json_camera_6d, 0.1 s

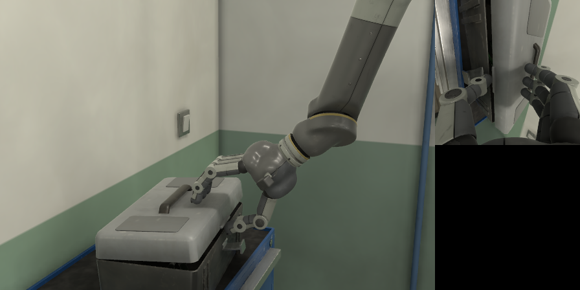R 3 123 1085, -73 59 34, -64 -77 -1, 64, tips 0 -45 176, 30 43 178, 0 43 178, -30 43 178. Camera 526, 0 -97 -23
{"arm": {"position": [0.003, 0.123, 1.085], "rotation": [-0.260, 0.226, -0.939, -0.635, -0.772, -0.010], "gripper": 0.064, "thumb": [0.000, -0.045, 0.176], "index": [0.030, 0.043, 0.178], "middle": [0.000, 0.043, 0.178], "ring": [-0.030, 0.043, 0.178]}}

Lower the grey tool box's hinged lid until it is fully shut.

{"arm": {"position": [0.008, 0.129, 1.085], "rotation": [-0.259, 0.226, -0.939, -0.637, -0.771, -0.010], "gripper": 0.061, "thumb": [0.000, -0.042, 0.176], "index": [0.030, 0.042, 0.178], "middle": [0.000, 0.042, 0.178], "ring": [-0.030, 0.042, 0.178]}}
